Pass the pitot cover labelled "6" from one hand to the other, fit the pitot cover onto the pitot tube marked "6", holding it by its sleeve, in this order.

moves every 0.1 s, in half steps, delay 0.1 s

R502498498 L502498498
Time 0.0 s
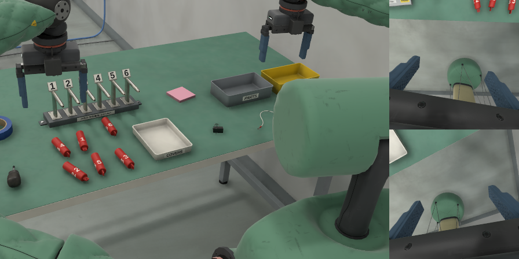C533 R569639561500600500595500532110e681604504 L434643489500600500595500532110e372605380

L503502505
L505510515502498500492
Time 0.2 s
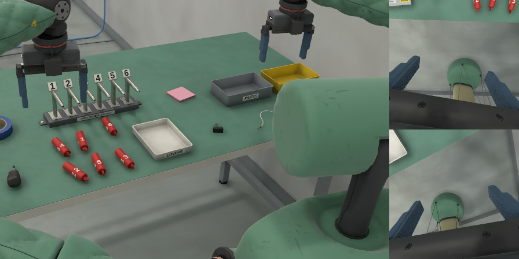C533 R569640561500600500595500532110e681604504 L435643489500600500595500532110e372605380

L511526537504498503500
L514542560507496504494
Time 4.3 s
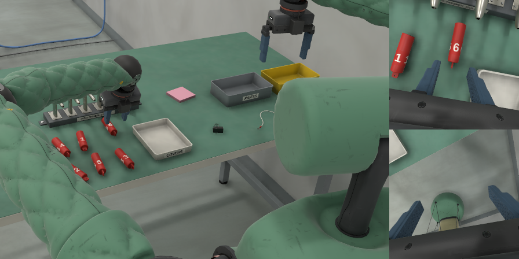C533 R569640561500600500595500532110e681604504 L455711583483594530587500549045e410628454

L489536514498498498500
L488550518
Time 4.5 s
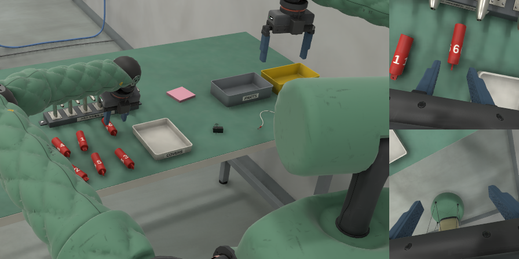C533 R569639561500600500595500532110e681604504 L454713584483594530587500549045e411629455

L486550518
L491542513
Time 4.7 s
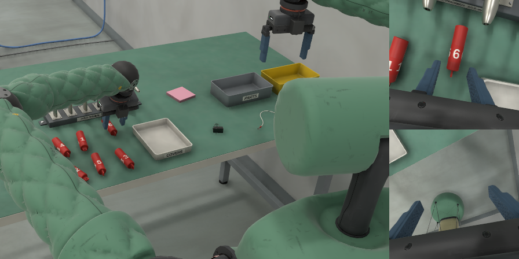C533 R569640562500600500595500532110e681604504 L453719586484594529587500549045e412633456

L493530507
L495514503
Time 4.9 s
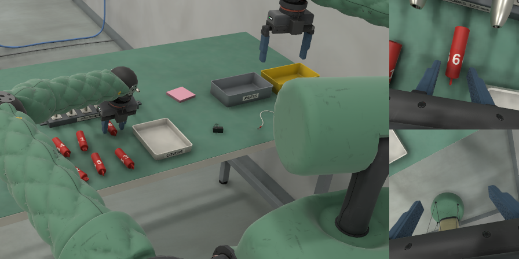C533 R569640562500600500595500532110e681604504 L452723588484594529587500549045e413636458

hold
hold
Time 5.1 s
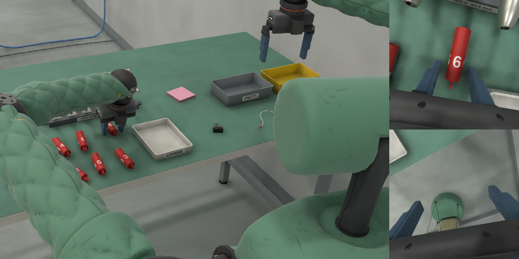C533 R569640561500600500595500532110e681604504 L452725588483594529587500549045e414637458

L499496496502500500460
L498496498500500500460
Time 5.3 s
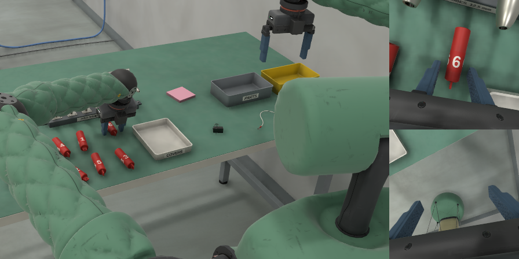C533 R569640561500600500595500532110e681604504 L452725588483594529587500549045e414637458

L498496498500500500460
L500496498500500500469
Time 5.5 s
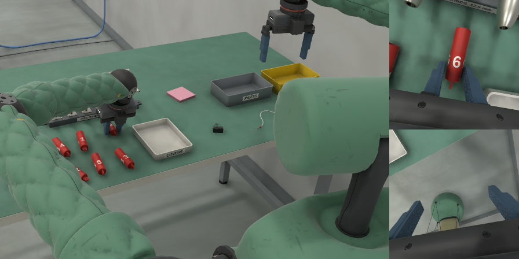C533 R569640561500600500595500532110e681604504 L452725588483594529587500549023e414637458

hold
hold
hold
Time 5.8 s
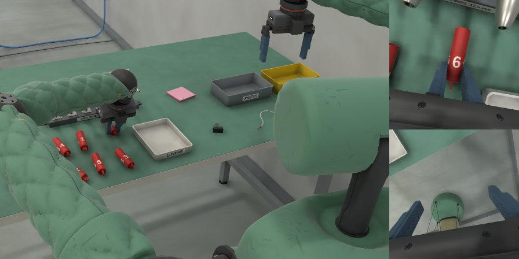C533 R569640561500600500595500532110e681604504 L452725588483594529587500549023e414637458

hold
R485504501501500504500 L501482494502500498500
R468512506500500510491 L504464491503500495500e502492500
R442526513499500516500 L515440478509500486500
